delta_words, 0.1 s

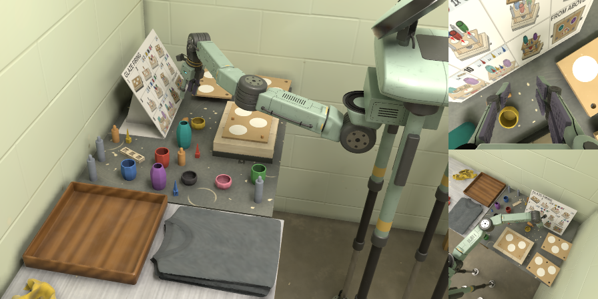R -117 1051 1830, -20 97 17, 64 0 76, 49. Base. Camera 1158, 2 59 81, 100 -3 0

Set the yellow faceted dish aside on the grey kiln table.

R left 1 up 3 tipaway 0 B500500500
